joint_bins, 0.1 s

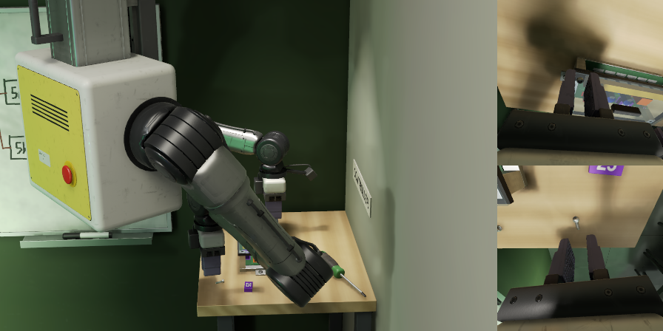R joints 36 9 -82 111 39 -103 -63, 279 58 45, 0 0 -100, -44 -90 0, 20. L joints 62 32 -82 85 66 -81 -159, 548 164 71, 0 0 -100, -54 -84 0, 16. Torso joints 457. Base. Camera -624 -1296 884, 56 75 -34, 80 -61 -2

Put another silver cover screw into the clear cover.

126 128 127 125 125 131 130 55 130 129 129 131 130 125 129 44 128 128 128 128
